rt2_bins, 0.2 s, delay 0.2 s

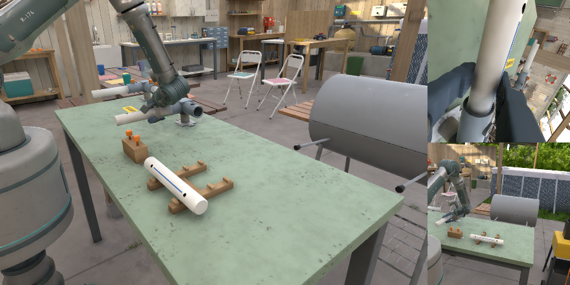R 530 70 88, 7 88 -47, 5 46 89, 36. Base. Camera 35 -884 405, 60 69 -41, 75 -66 -3

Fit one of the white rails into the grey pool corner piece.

0 128 128 128 128 128 128 115 128 128 128
